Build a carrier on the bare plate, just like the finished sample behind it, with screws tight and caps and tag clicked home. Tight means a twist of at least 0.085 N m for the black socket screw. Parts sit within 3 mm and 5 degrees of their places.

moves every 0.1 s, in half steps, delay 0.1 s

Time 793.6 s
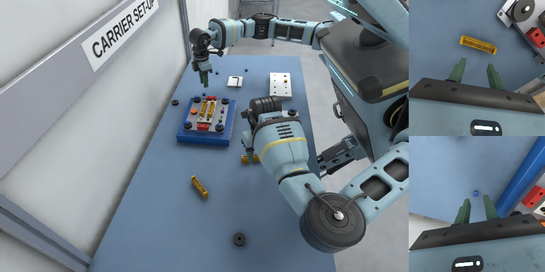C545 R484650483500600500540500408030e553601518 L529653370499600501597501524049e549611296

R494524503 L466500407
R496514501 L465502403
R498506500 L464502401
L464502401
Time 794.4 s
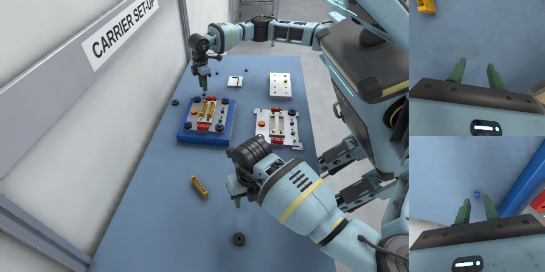C545 R483655484500600500540500408030e553603518 L514653330499600501597501524049e568607274

L470502420
L478502441
L487502464
L494500481
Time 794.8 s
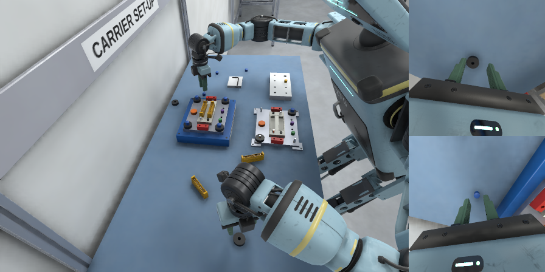C545 R483655484500600500540500408030e553603518 L508654313499600501597501524049e573607270

L497500493
hold
hold
hold
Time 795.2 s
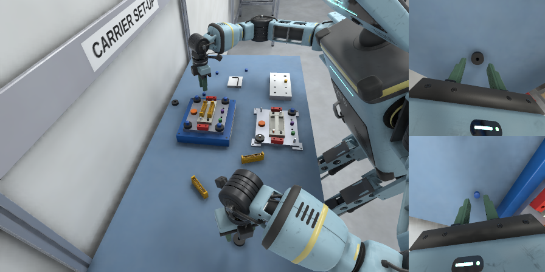C545 R483655484500600500540500408030e553603518 L507654310499600501597501524049e573607270

R500510500
R498520498
R498528498
R498530498
R500526500
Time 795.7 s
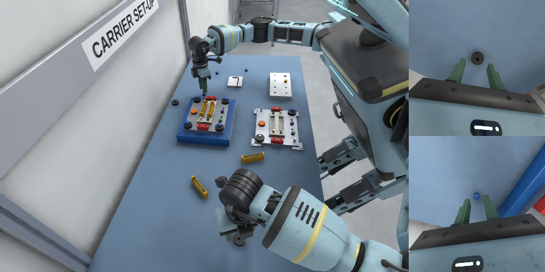C545 R483659484500600500540500408030e552604517 L507654310499600500597501524049e573607270

R500520500
R500516500
R500510500
hold
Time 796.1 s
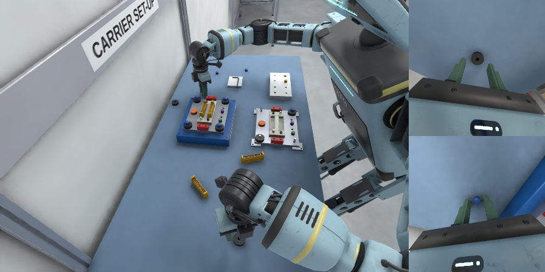C545 R482663484500600500540500408030e553607517 L507654310499600500597501524049e573607270

hold
hold
R500500500500500500470
hold
hold
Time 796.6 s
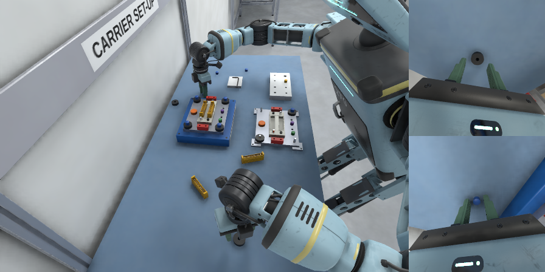C545 R482664484500600500540500408028e553607517 L507654310499600500597501524049e573607270

hold
hold
hold
R500492500
R500478500
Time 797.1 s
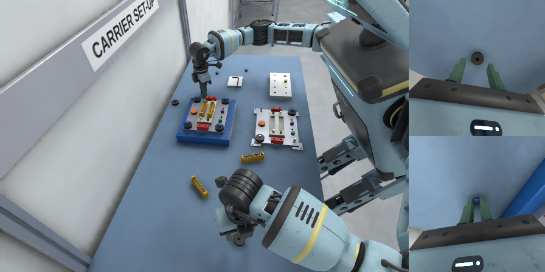C545 R483664484500600500540500408014e553607517 L507654310499600500597501524049e573607270

R505462493500498500500
R511450484500496500500
R523446463502492500500
R539446439500486500500
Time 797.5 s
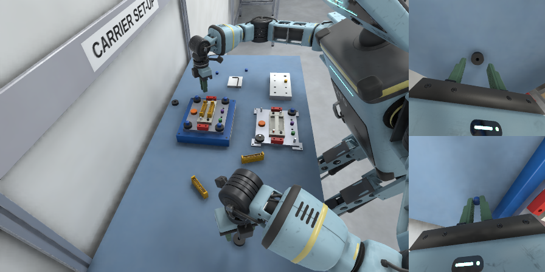C545 R484655481499600500542501409014e553604518 L507654310499600500597501524049e573607270

R552448423500480500500
R555452418500480498500
R555460416500480498500
R557468414500480498500e486480480
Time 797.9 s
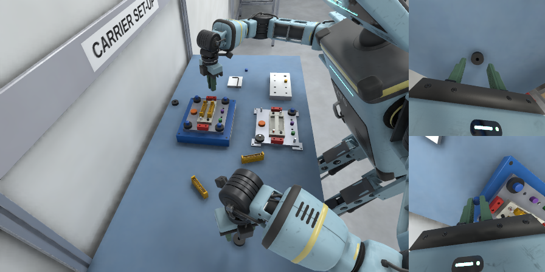C545 R495644465499600501554501416014e552600517 L507654310499600500597501524049e573607270

R557476414500480500500
R557484414500478500500
R557494414500478498500
R555502414500480498500
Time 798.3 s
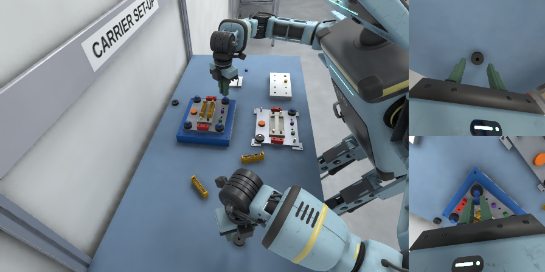C545 R507640446499600501567501425014e548597512 L507654310499600500597501524049e573607270

R555510414500480498500
R555518416500480500500
R557524416500480500500
R555528416498480500500
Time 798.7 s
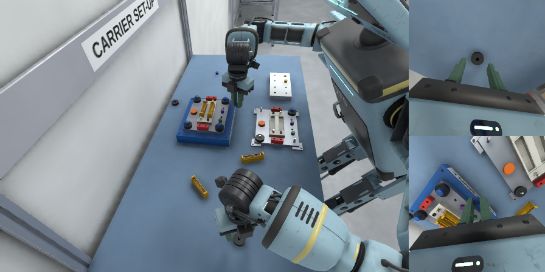C545 R519642427499600501577501437014e543598502 L507654310499600500597501524049e573607270

R555532414498478500500
R557532414500478500500e478510429
R550530423500482500500
R541530439500486500500
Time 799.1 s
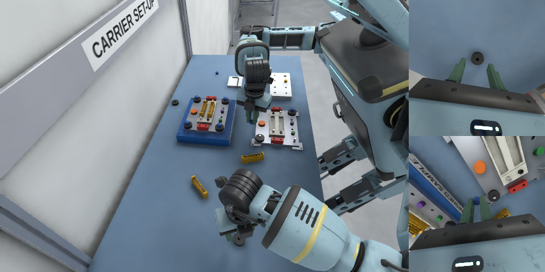C545 R532649409499600501586501450014e537601487 L507654310499600500597501524049e573607270

R527526458500490498500
R516518477500494498500
R508508488
hold
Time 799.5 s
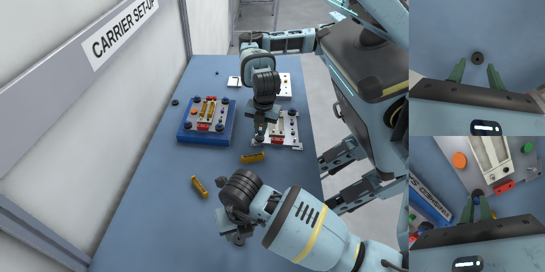C545 R537654401500600501589500455014e536604478 L507654310499600500597501524049e573607270

hold
hold
R498502502498500500500
R498506502
R500508502
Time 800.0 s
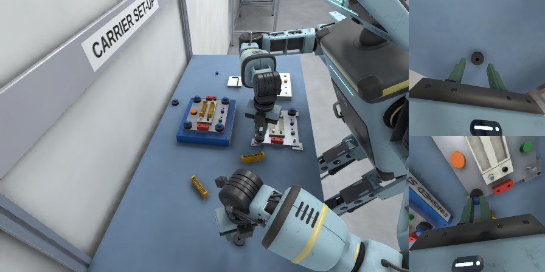C545 R537654400500600500589500455014e536604478 L507654310499600501597501524049e573607270

R500510500
R500512500
R500512500
R500512500
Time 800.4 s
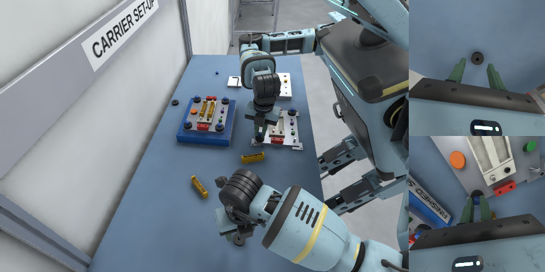C545 R537656401500600500589500455014e536605478 L507654310499600501597501524049e573607270

R500512500
R500512500500500502500
R500516500
hold
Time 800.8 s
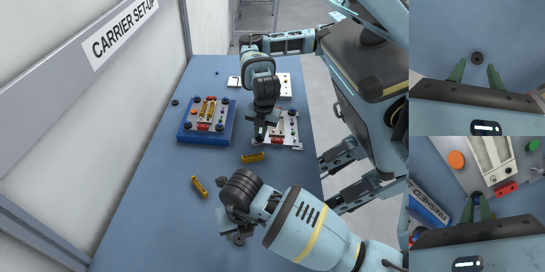C545 R537657401499600500589501455014e536606478 L507654310499600500597501524049e573607270

hold
R500506500
R498500500500500500500
R498498500
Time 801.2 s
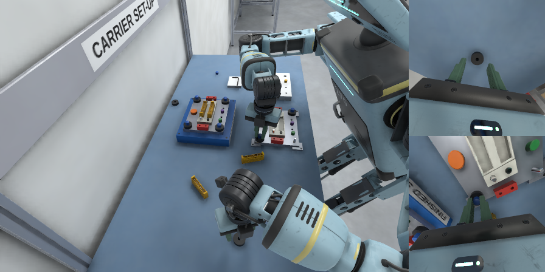C545 R537657401499600500589501455014e536606478 L507654310499600500597501524049e573607270

hold
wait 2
R498498500500500502533
hold
R500498500
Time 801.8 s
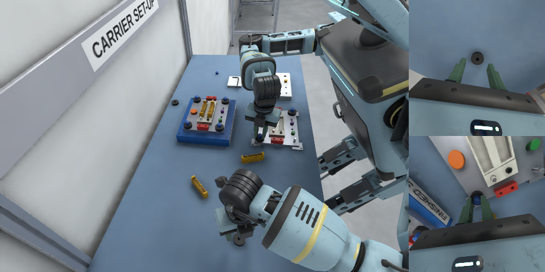C545 R537657401498600500589501455026e536606478 L507654310499600500597501524049e573607270

hold
hold
hold
L500506500
R500496500 L502514500
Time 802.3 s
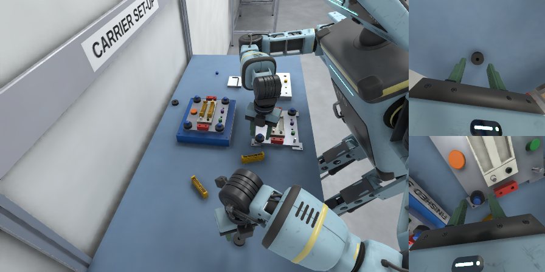C545 R537657401498600500589502455047e536606478 L507654310499600501597501524049e573607270

R500492500 L502522500
R500488500 L502528500
R500488500 L502530500
R500486500 L500526500
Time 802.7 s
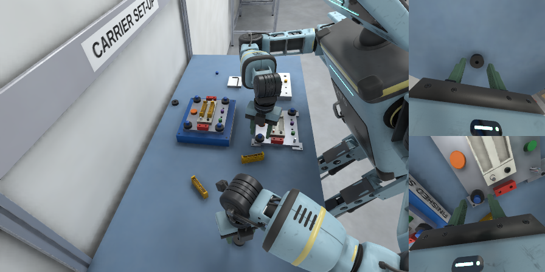C545 R537655401498600500589502455047e536605478 L507659310499600500597501524049e574608270

R500488500 L500518500
R500492500 L500510500
R500494500 L500506500
hold
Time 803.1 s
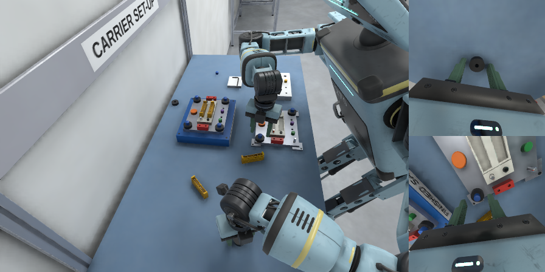C545 R537653401498600500589502455047e536604478 L507662310499600501597501524049e574610270

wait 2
L500500500500500500460
L500500500500500500460
L500500500500500500460
L500500500500500500466
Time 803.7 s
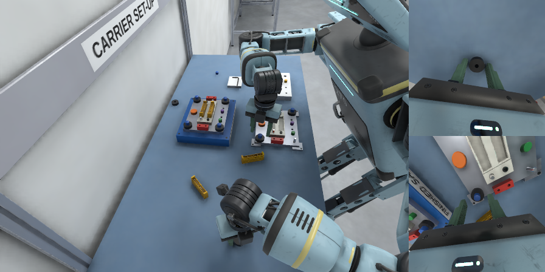C545 R537653401498600500589502455047e536604478 L507663310499600501597501524035e574610270

hold
hold
R495494505500496500500 L500496500
R484484513500488500500 L500490500
R465472529502476500500 L503484507
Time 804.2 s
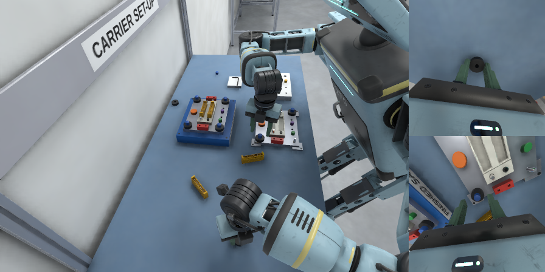C545 R536652401498600500590502456047e536603479 L507663310499600501597501524032e574610270

R444462548506462497500 L510480518
R430458558507452497500 L522478541
R423458564508448498500 L537478566e491488504
R421464566508446500500 L549480584
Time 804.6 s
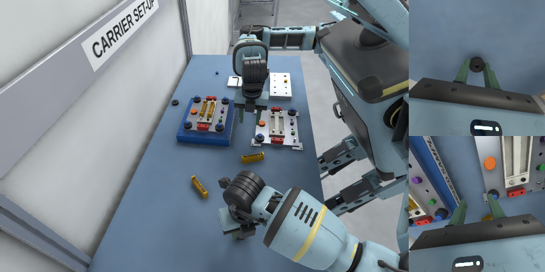C545 R525645410499600503598501481047e537599485 L509658315498600501597501524032e574609270

R419468567506446501500e510468531 L554482589
R419472567506446501500e512454528 L556484591
R419478565509446502500e510462522 L558486591
R419484565509444502500e507484517 L558490591
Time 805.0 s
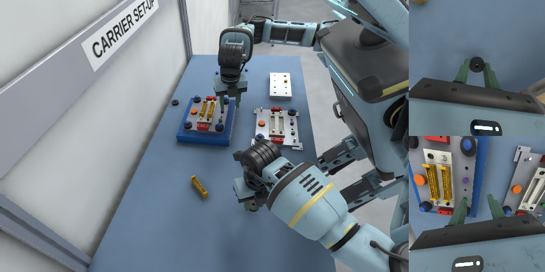C545 R508638425497600508598501521047e539591492 L521654333498600500597502524032e570608273

R419490565507444503500e507490517 L558490589
R415498565507446505500e507498517 L560492590
R418508563507446507500e505504513 L560494588
R418518563505444507500 L562498588
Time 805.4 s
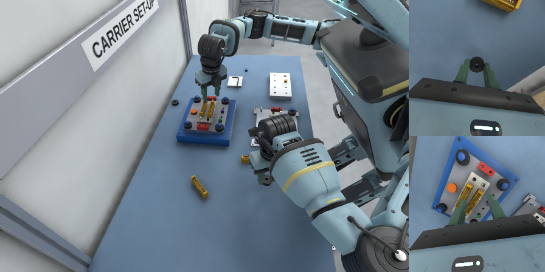C545 R490635439491599511582501558047e540589495 L534652353498600500597501524032e561609280

R417522563505446507500 L564498587
R417530563505446507500 L563498585
R416536561503446507500 L563500585e447492584
R418542561503446507500 L563502585e448476590
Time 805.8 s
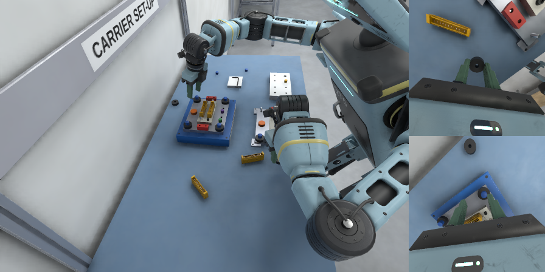C545 R472640453482598510552501586047e541592497 L548652372499600500597501524032e549611295

R416544559504444509500 L565500585e452484599
R425548553502450510500 L562502576e464500597
R441544542502460508500 L550500559
R458536526501472506500 L534502540
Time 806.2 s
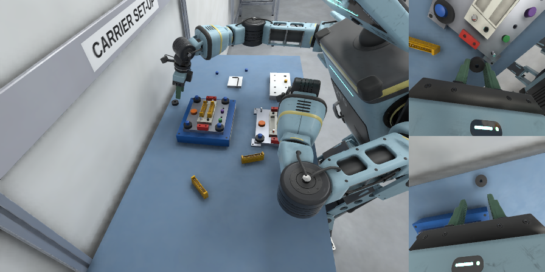C545 R455649466475597504515500599047e540597494 L562652389499600500597501524032e539608316

R476526511501484504500 L521502522
R487512505500492502500 L510500510
hold
hold
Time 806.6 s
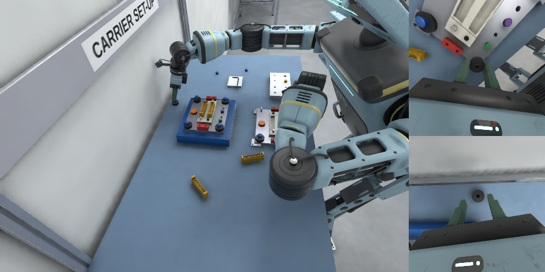C545 R448654470472596501500499600047e538600490 L568653395499600501597501524032e537609325

hold
hold
L498502500
L498508500
L500512500
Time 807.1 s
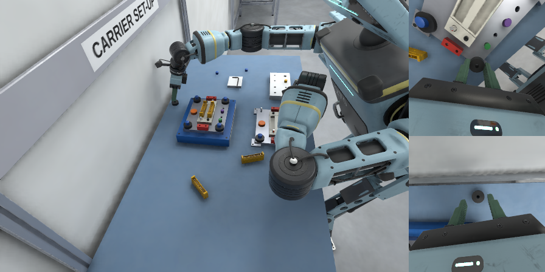C545 R448654470472596501500499600047e538600490 L568653395499600501597500524032e537609325

L500512500
L500510500
L500512500
L500512500
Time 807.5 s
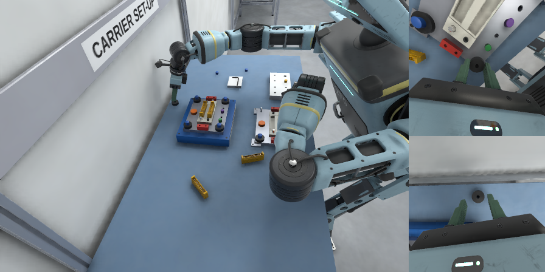C545 R448655470472596501500499600047e538600490 L568655395499600501597500524032e537610325

L500512500
L500510500
L500510500
L500512500
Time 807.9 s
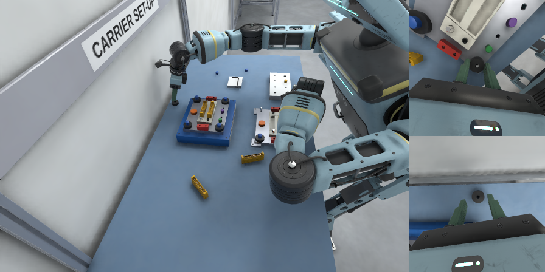C545 R448655470472596501500499600047e538600490 L568658395499600501597500524032e538612324

L500512500
L500508500
hold
hold
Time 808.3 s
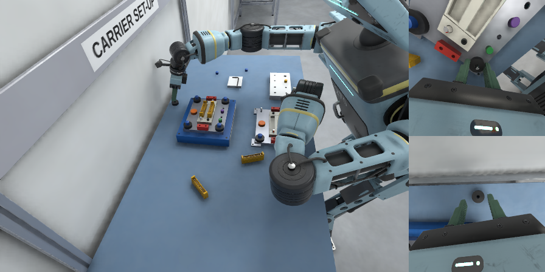C545 R448654470472596501500499600047e538600490 L568660395499600501597500524032e538613324

R500502500 L500500500
hold
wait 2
L500500500500500500514
L500500500500500500508
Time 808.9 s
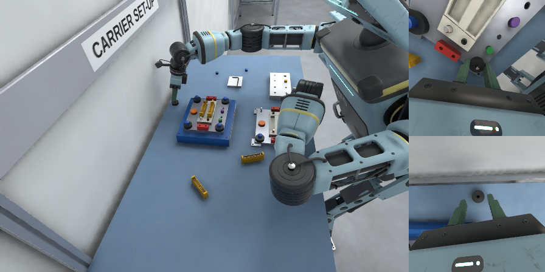C545 R448655470472596501500499600047e538601490 L568660395499600501597500524032e538613324

hold
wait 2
R500508500 L500498500
R498520500 L500494500
R496528503 L500486500
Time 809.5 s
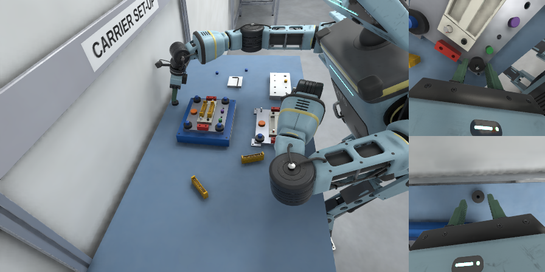C545 R448655470472596501500500600047e538601490 L568660395499600501597500524040e538613324

R498530502 L500482500
R500528500 L500480500
R500522500 L500480500
R498514500 L500482500
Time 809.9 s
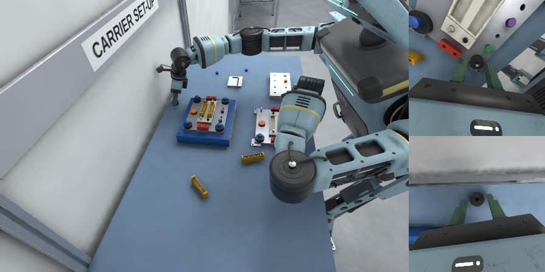C545 R448662471472596501500500600047e538604489 L568656395499600501597500524040e537611324

R500508500 L500490500
L500496500
R500502500
hold
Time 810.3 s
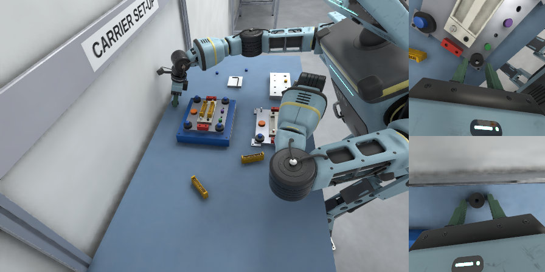C545 R448664471472596501500500600047e538605489 L568653395499600501597500524040e537610325

hold
R500500500500500500460 L500500500500500500491
R500500500500500500460
R500500500500500500462
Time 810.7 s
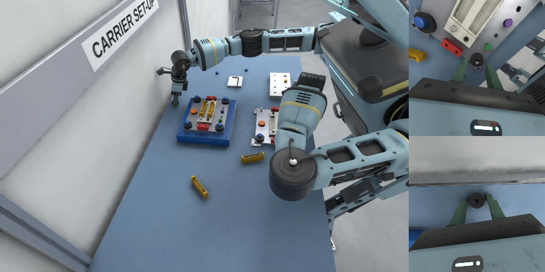C545 R448664471472596501500500600038e538605489 L568653395499600501597500524036e537610325

hold
R500496500
R500478500 L489498494500498500500
R502456500 L473494487
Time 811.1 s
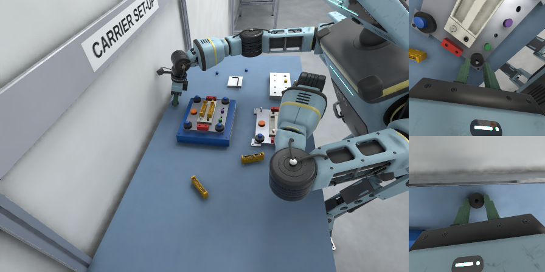C545 R448664471472596501500499600032e538605489 L568653395499600501597500524031e537610325

R513434495500504500500 L448492473500494500500
R529424490500508500500 L426492464500492500500
R552432486500516500500 L421494458500492500500
R571448480500522498500 L421496460500490500500
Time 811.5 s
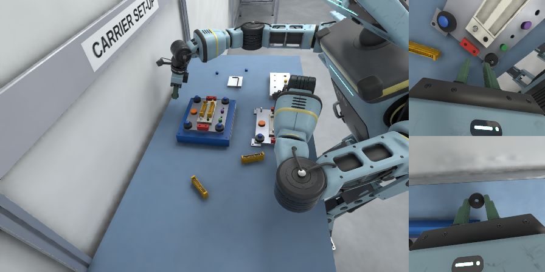C545 R451651470472596501503499600032e540599494 L557652390500600501596500528031e539608315

R585460477500526498500 L419498459500490500500
R595468473500530498500 L414500456498490500500
R600478470500532498500 L410500454498490502500
R602488468498532498500 L408500455500490502500e515490471
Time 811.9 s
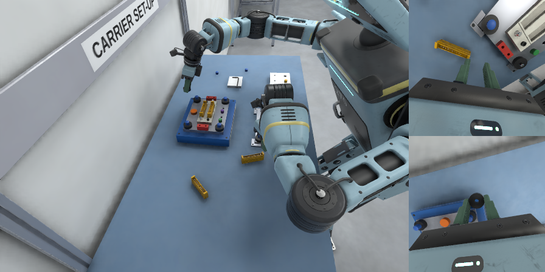C545 R468641465472596507522500598032e546593507 L539651381500600501594500534031e544608304

R600494470498532498500 L410502456500490500500e512490475
R600500470500532498500 L412502456500490500500e507494484
R600502470500530498500 L412504456500490502500e504496491
R600502470500532498500 L410502454500490502500
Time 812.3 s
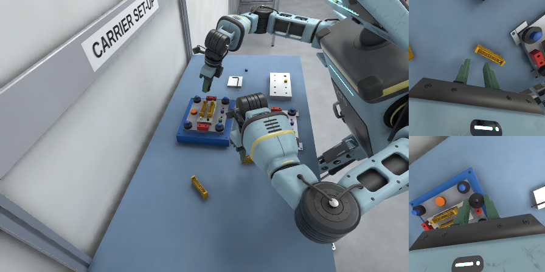C545 R490639458474596512544501590032e550592514 L519652372500600501591500541031e546606299

R602504470500532498500 L410502456498490502500
R602508468500532498500 L410504456498490500500
R602514468500532498500e491500487 L410502456500490500500
R602522468500532498500e489500484 L410502456500490502500e490494520
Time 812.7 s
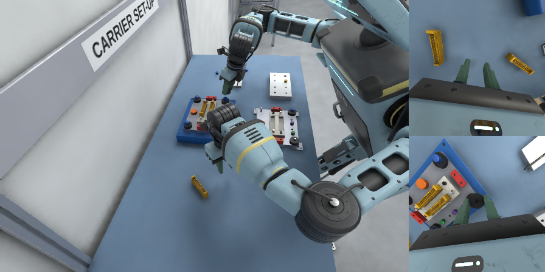C545 R512640452477596517564502577032e551591515 L499652362500600500588500548031e545606300

R602530468500532498500e486488478 L421502462500490502500e488490525
R600536468500530498500e482488473 L437500471500492502500
R588544473500526498500e479506467 L460504481
R569544478500522498500e481520473 L478502490498498502500
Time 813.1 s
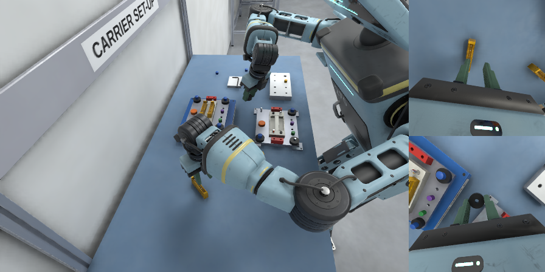C545 R534646445482596521580501560032e548590510 L482652354500600501584500554031e543604305

R546534485500516498500e486518478 L489500498
R525522493
R511510496500502500500
hold
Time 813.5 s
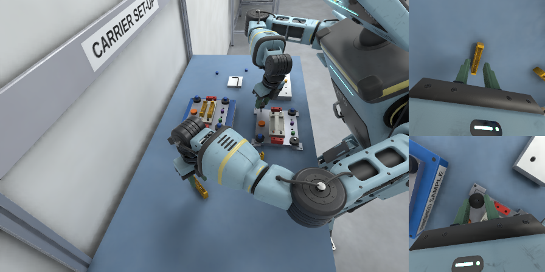C545 R545653442485596523586501550032e545593506 L479652352499600501584501555031e542604307

hold
hold
R498502502
R498506502
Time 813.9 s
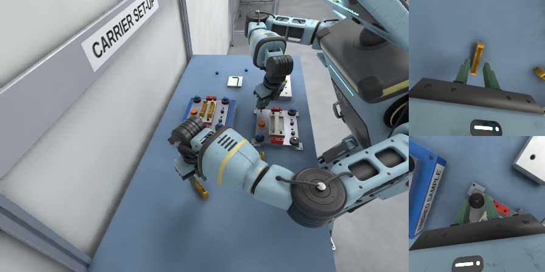C545 R545654441485596523586501550032e545593505 L479653353499600500584501555031e542604307

R500510500
R500510500
R500512500
R500512500
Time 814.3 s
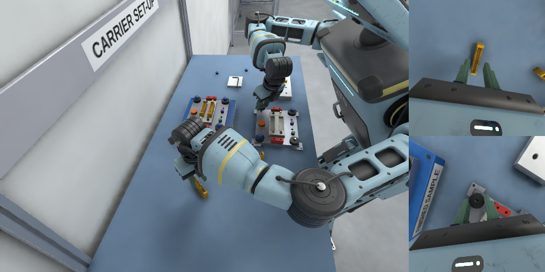C545 R545656441485596523586501550032e545595505 L479653352499600500584501555031e542604307

R500512500
R500512500
R500512500
R500510500
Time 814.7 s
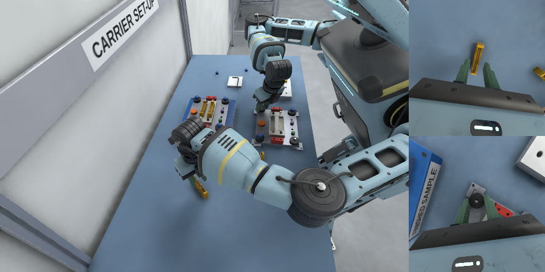C545 R545658441486596523586501550032e545596505 L479653353499600500584501555031e542604307

R500510500
R500510500
R500506500
hold
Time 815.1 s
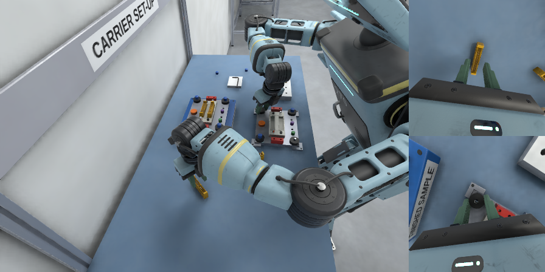C545 R545660441485596523586501550032e544598505 L479653353499600500584501555031e542604307

hold
R500504500500500500514
R500504500500500500507
hold
R498500500
R498496500 L500506498
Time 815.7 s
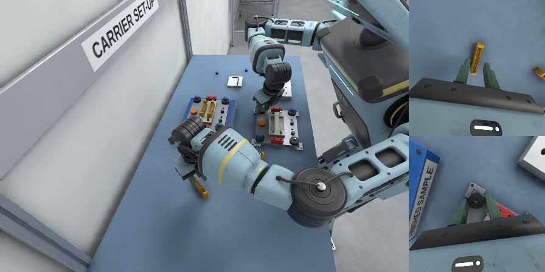C545 R545661441486596523586501550039e544598505 L479653353499600500584501555031e542604307

R498492500 L500518498
R500482500 L500528500
R500472500 L500530500
R500470500 L500524500
